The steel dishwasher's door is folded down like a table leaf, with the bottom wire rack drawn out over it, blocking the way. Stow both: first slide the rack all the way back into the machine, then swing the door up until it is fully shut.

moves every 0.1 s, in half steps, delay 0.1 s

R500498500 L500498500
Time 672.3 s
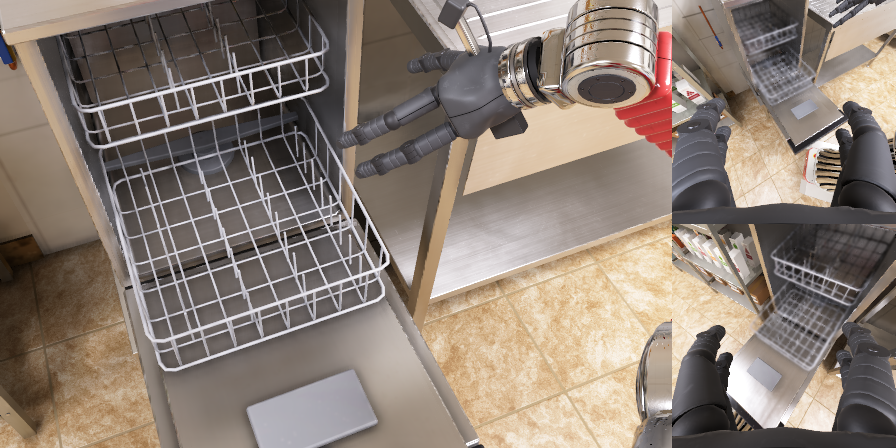C554 R514631381433566534552509585126t518426647i518574647m482574647r482426647e618641358 L447607269510560579599504484126t518574647i518426647m482426647r482574647e435626162

R498508505t500504500i500496500m500496500r500504500
R491526516503498499500t500505500i500495500m500495500r500505500
R484550521507490499500 L503498499
R475574522512478497500t500504500i500496500m500496500r500504500
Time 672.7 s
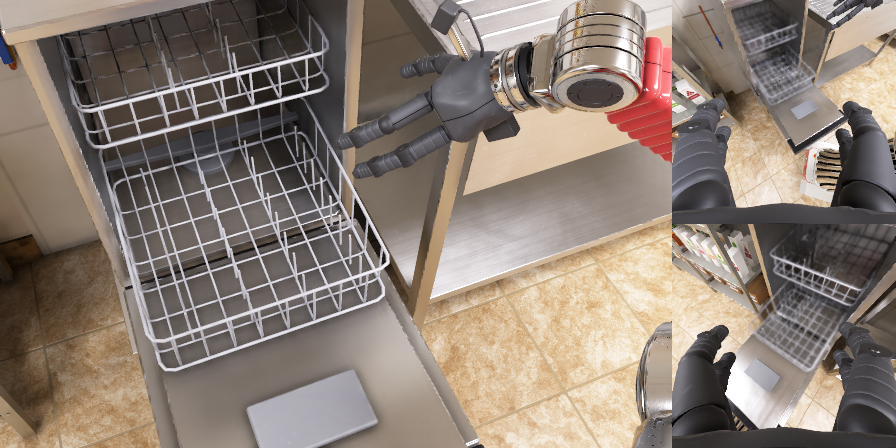C554 R513635383433566534550507586123t518431647i518569647m482569647r482431647e619642357 L447607269510560579599504484126t518574647i518426647m482426647r482574647e435626162

R467590514517472497500t500503500i500496500m500496500r500504500
R463600503520470496500t500503500i500496500m500496500r500504500e514512478
R463602490520468496500t500503500i500496500m500496500r500504500e512506483
R463600479520468496500t500503500i500496500m500496500r500504500e507504490
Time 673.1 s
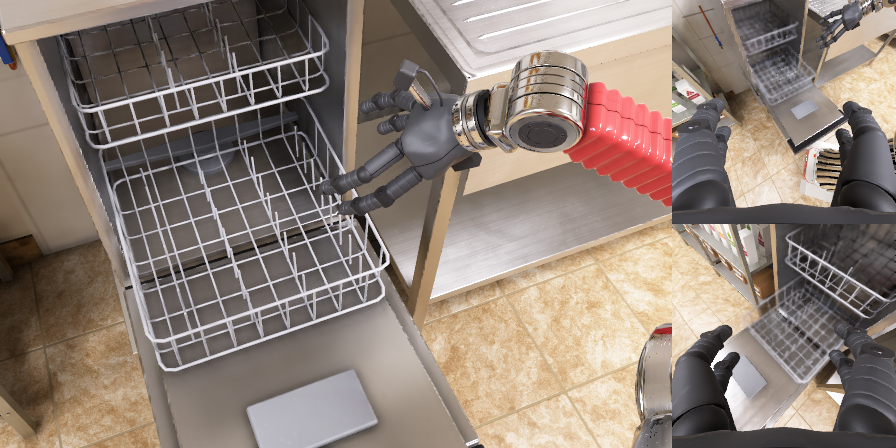C554 R504657385429565527529493595112t518435647i518564647m482564647r482436647e622646352 L447607269510560579599504484126t518574647i518426647m482426647r482574647e435626162

R462600472520468496500t500503500i500496500m500496500r500504500e499504497
R462598468520470496500t500503500i500496500m500496500r500504500e493502506
R462596461520468496500t500503500i500496500m500496500r500504500e488500512
R462596457520468496500t500503500i500496500m500496500r500504500e481502518
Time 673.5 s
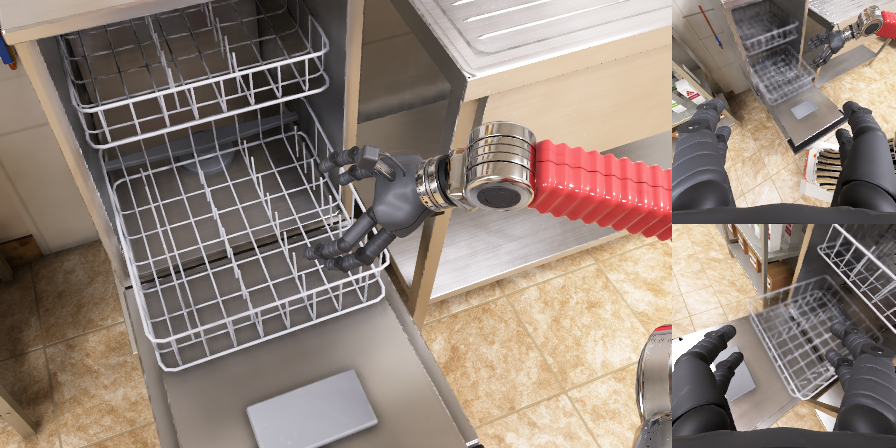C554 R496679378426564519507479597103t518439647i518559647m482559647r482441647e620647353 L447607269510560579599504484126t518574647i518426647m482426647r482574647e435626162

R464592458515474496500t500503500i500496500m500496500r500504500e474514515
R465588456510482498500t500503500i500496500m500496500r500504500e469532506
R470572460505490498500t500503500i500496500m500496500r500504500
R479554469t500503500i500496500m500496500r500504500
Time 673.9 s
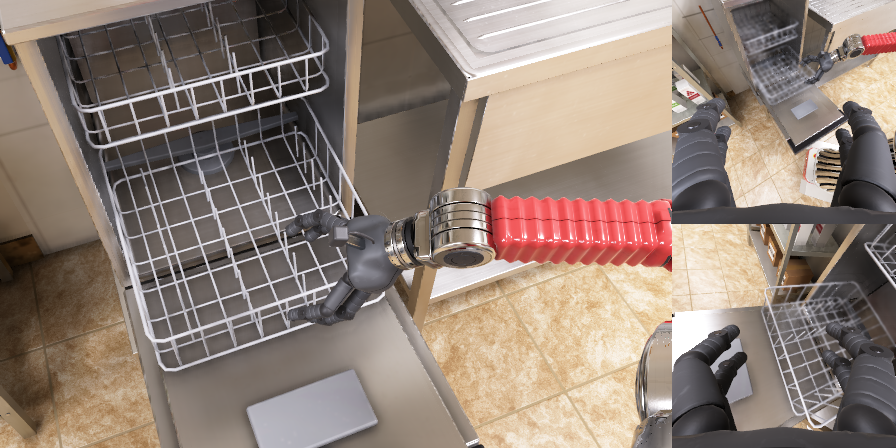C554 R489696370425564514493471595096t518443647i518555647m482555647r482445647e616650354 L447607269510560579599504484126t518574647i518426647m482426647r482574647e435626162

R487530481t500504500i500496500m500496500r500504500
R495512491t500504500i500496500m500496500r500504500
R499500497t500504500i500496500m500496500r500504500
Rt500503500i500496500m500496500r500504500
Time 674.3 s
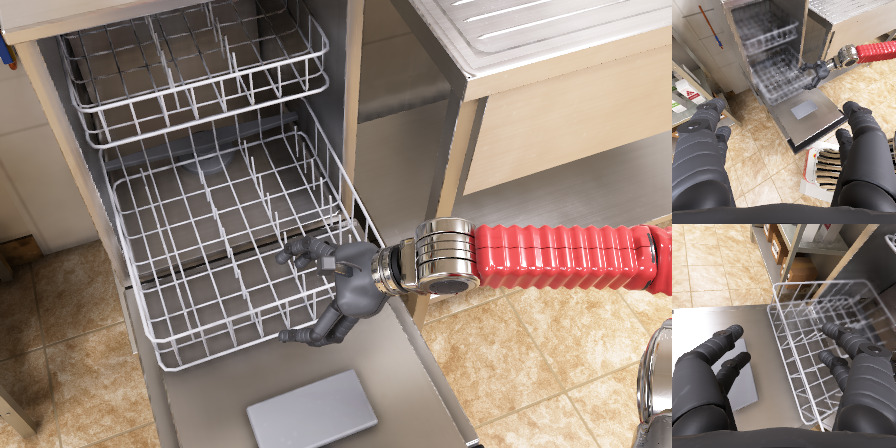C554 R487702367425565514492470595087t518447647i518550647m482550647r482450647e613656352 L447607269510560579599504484126t518574647i518426647m482426647r482574647e435626162

Rt500503500i500496500m500496500r500504500
Rt500504500i500496500m500496500r500504500
Rt500504500i500495500m500495500r500505500
R503494499t500504500i500495500m500495500r500505500
Rt500503500i500495500m500495500r500505500
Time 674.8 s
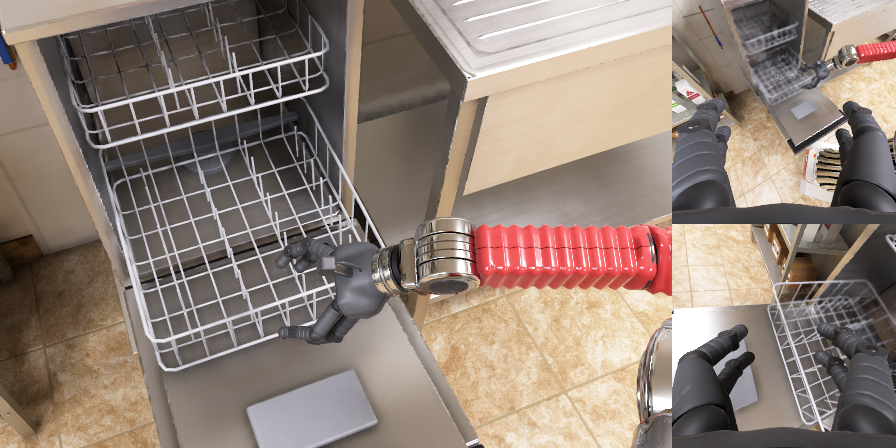C554 R487702367425565514492471595075t518453647i518544647m482544647r482456647e613656352 L447607269510560579599504484126t518574647i518426647m482426647r482574647e435626162

Rt500503500i500495500m500495500r500505500
Rt500504500i500495500m500495500r500505500
Rt500504500i500495500m500495500r500505500
Rt500505500i500495500m500495500r500505500
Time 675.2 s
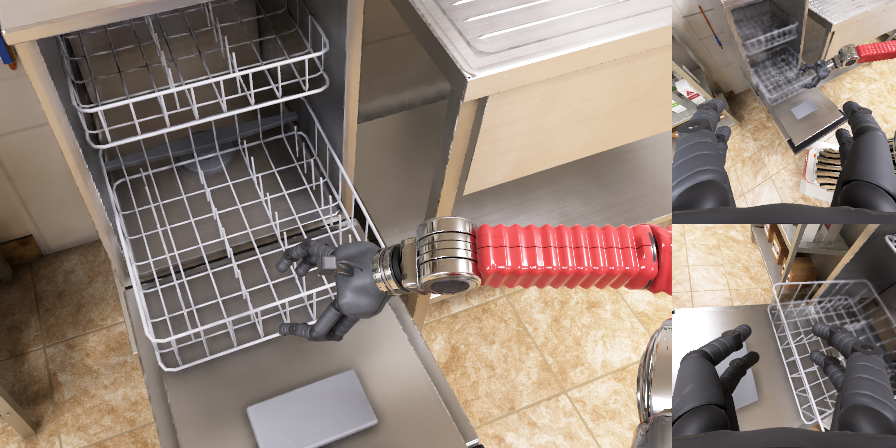C554 R487701366425565514492471595065t518457647i518538647m482538647r482462647e613656352 L447607269510560579599504484126t518574647i518426647m482426647r482574647e435626162

R500498500t500505500i500495500m500495500r500505500
R500506500t500505500i500495500m500495500r500505500e500520489 L500506500e500510500
R501520498t500505500i500495500m500495500r500505500e501542478 L500520500e497524501
R503536499t500505500i500495500m500495500r500505500e500558476 L500536500e496538500
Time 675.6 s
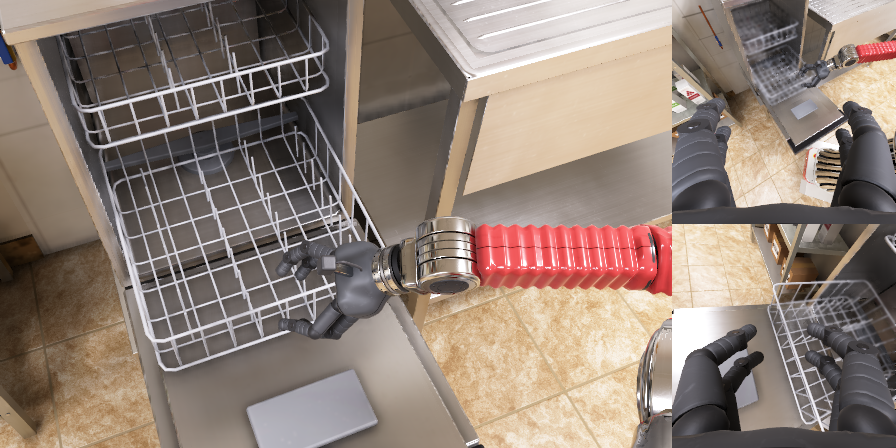C554 R487703366425565514492471595053t518463647i518532647m482532647r482468647e613660350 L447608269510560579599504484126t518574647i518426647m482426647r482574647e435628162

R502546501t500505500i500494500m500494500r500506500e500564476 L500546500e494546499
R500554500t500506500i500494500m500494500r500506500e498568475 L500554500e495554498
R500546500t500506500i500494500m500494500r500506500e497560481 L500546500e494550499
R503544499t500506500i500494500m500494500r500506500e498556484 L500544500e493548501
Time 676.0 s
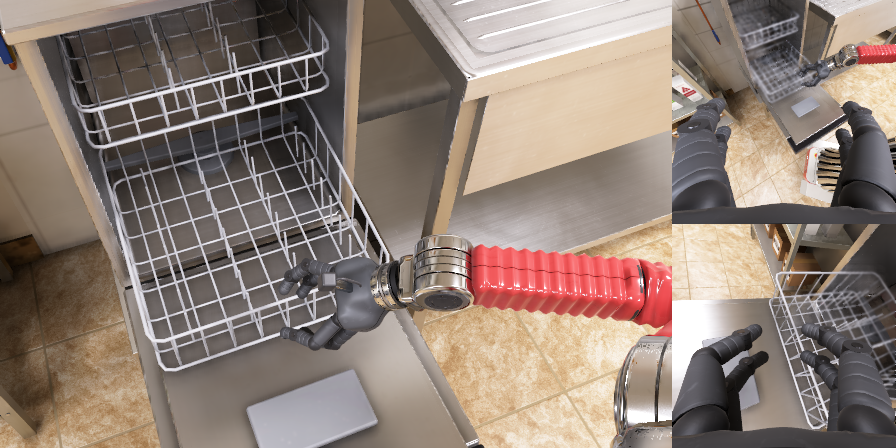C554 R487712366425565514492471595042t518469647i518527647m482527647r482473647e612671347 L447618269510560579599504484126t518574647i518426647m482426647r482574647e434636162

R501540498t500506500i500494500m500494500r500506500e499552488 L500540500e492544503
R501542498t500506500i500494500m500494500r500506500e497552488 L501542498499500497500e491548505
R500540500t500506500i500494500m500494500r500506500e496550489 L501538498e491544505
R502540501t500506500i500494500m500494500r500506500e499550488 L502538501500500500500e491544505
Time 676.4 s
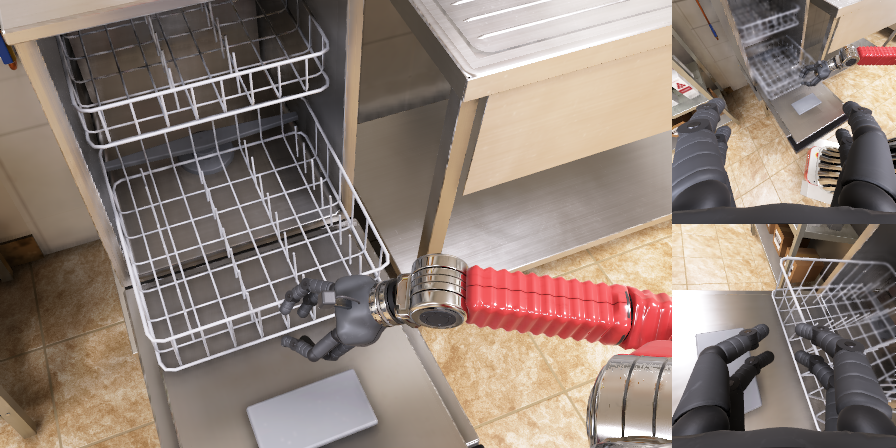C554 R487722366425565514492471595027t518477647i518520647m482520647r482480647e612682344 L446627269510561579599504484126t518574647i518426647m482426647r482574647e432646162

R502538501t500506500i500494500m500494500r500506500e496548489 L502538501e490544502
R500540500t500506500i500494500m500494500r500506500e497550488 L503542499e490546502
R500540500t500506500i500494500m500494500r500506500e497550488 L503540499e490546502
R500536500t500506500i500494500m500494500r500506500e497550488 L503536499e489544504
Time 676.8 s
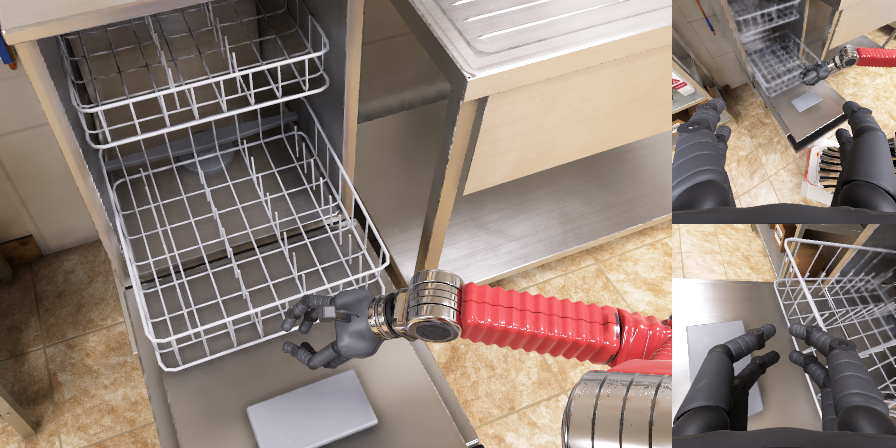C554 R487731366425565514492471595012t518485647i518513647m482513647r482487647e612692341 L446636269510561579599504484126t518574647i518426647m482426647r482574647e430656163

R501532498t500506500i500494500m500494500r500506500e498550486 L503532499e488540508
R500522500t500506499i500495499m500495499r500505499e497548488 L503522499e485534509
R499508502i500498499m500498499r500502499e496532489 L503508499e490518507
Rt500510495i500485492m500484492r500516492e497514492
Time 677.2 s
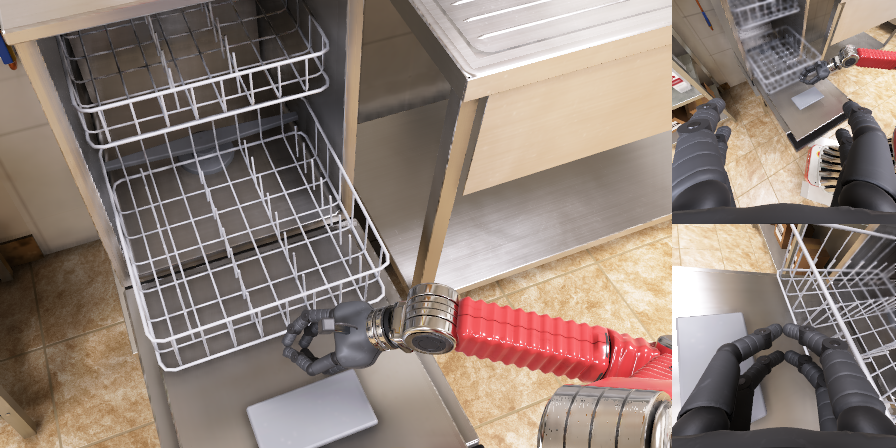C554 R487738366425565514492471595000t518492647i518506647m482507647r482493647e611703339 L447644269510560579599504484126t518574647i518426647m482426647r482574647e427664164

Rt500512494i500481490m500481490r500519490 L503496497501500503500
Rt500504498i500492497m500491497r500509497
Rt500502499i500495498m500495498r500505498
Rt500501499i500496498
